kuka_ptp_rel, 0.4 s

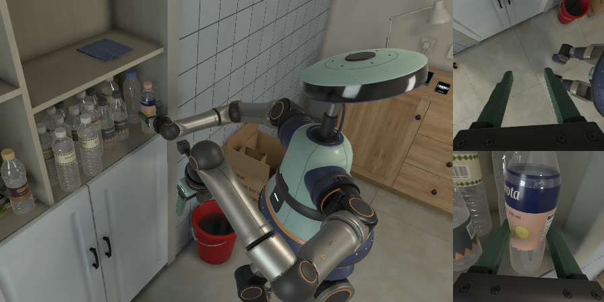R joints 30 58 -36 94 -14 -96 -88, 480 -597 84, 27 -93 -24, -96 -28 -2, 53. L joints 105 40 -71 97 -68 97 0, 423 114 266, 6 -34 -94, -91 -41 9, 50. Torso joints 383. Camera 552 810 988, -22 -76 -61, -97 22 9

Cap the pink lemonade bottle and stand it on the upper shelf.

R: PTP_REL {A1 -0.79, A2 0.98, A3 0.21, A4 3.98, A5 0.41, A6 -1.88, A7 -0.49}
R: GRIP(43.6)
L: PTP_REL {A1 -0.14, A2 -5.24, A3 -2.12, A4 -2.13, A5 -1.91, A6 0.05, A7 1.58}
